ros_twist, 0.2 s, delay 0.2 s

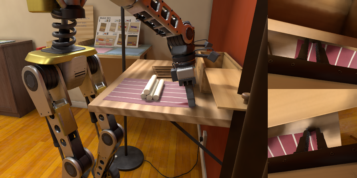R 510 12 15, 24 7 -97, 29 -96 0, 20. L 461 190 15, 24 7 -97, 28 -96 0, 20. Base. Camera 645 -569 271, -48 80 -35, 86 51 -1

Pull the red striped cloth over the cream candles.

right_twist: {linear: {x: -0.004, y: 0.018, z: 0.000}, angular: {x: -0.02, y: 0.02, z: 0.00}}
right_gripper: {position: 0.006}
left_twist: {linear: {x: 0.008, y: -0.015, z: 0.000}, angular: {x: -0.02, y: 0.01, z: 0.00}}
left_gripper: {position: 0.007}
cmd_vel: {linear: {x: 0.000, y: 0.000}, angular: {z: 0.00}}
